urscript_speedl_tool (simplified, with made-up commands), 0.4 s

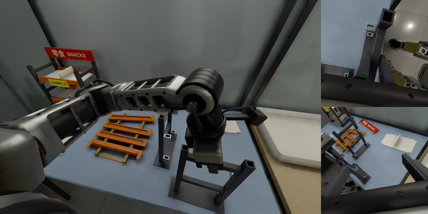R 385 168 148, -50 56 66, 82 8 56, 110. L 130 310 159, 31 95 -9, -28 0 -96, 19. Base. Head 24 39. Camera 547, 0 63 77, 100 0 0

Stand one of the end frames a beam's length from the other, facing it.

right: speedl(in_tool([0.000, 0.000, 0.000, 0.00, 0.00, 0.00]), a=5)
right: rq_move(0)
left: speedl(in_tool([0.009, -0.001, -0.021, 0.00, 0.00, -0.01]), a=5)
left: rq_move(255)
set_base([0.000, 0.000, 0.000])
set_head([0.00, 0.00])
